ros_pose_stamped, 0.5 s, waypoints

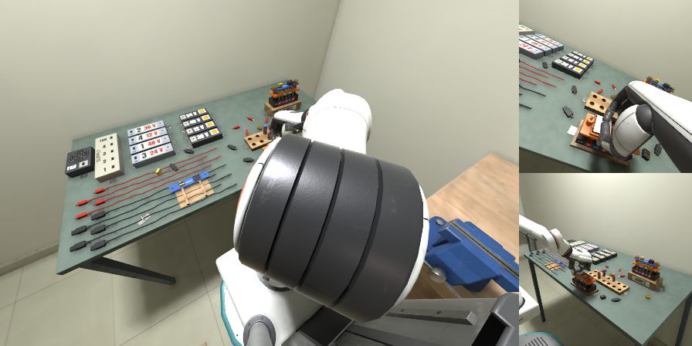R 404 -218 87, 13 19 -97, 98 -15 10, 0, tips 25 55 154, 27 74 156, 9 64 89, -14 60 80, -31 59 72. Base. Camera 2 116 589, 50 -32 -80, -54 -84 0
pose: {position: {x: 0.4044, y: -0.2182, z: 0.0872}, orientation: {x: -0.750, y: -0.651, z: -0.110, w: 0.030}}
gripper: {position: 0.0000}
thumb: {thumb_x: 0.0248, thumb_y: 0.0551, thumb_z: 0.1538}
index: {index_x: 0.0268, index_y: 0.0741, index_z: 0.1564}
middle: {middle_x: 0.0094, middle_y: 0.0641, middle_z: 0.0887}
ring: {ring_x: -0.0140, ring_y: 0.0604, ring_z: 0.0797}
little: {little_x: -0.0312, little_y: 0.0594, little_z: 0.0725}
base: {forward: 0.0000, left: 0.0000, turn_left: 0.000}

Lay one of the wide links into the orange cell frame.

pose: {position: {x: 0.4049, y: -0.2155, z: 0.0826}, orientation: {x: -0.750, y: -0.655, z: -0.093, w: 0.008}}
thumb: {thumb_x: 0.0256, thumb_y: 0.0599, thumb_z: 0.1518}
index: {index_x: 0.0276, index_y: 0.0697, index_z: 0.1542}
middle: {middle_x: 0.0094, middle_y: 0.0641, middle_z: 0.0886}
ring: {ring_x: -0.0142, ring_y: 0.0604, ring_z: 0.0797}
little: {little_x: -0.0305, little_y: 0.0591, little_z: 0.0729}
base: {forward: -0.0003, left: -0.0001, turn_left: 0.000}
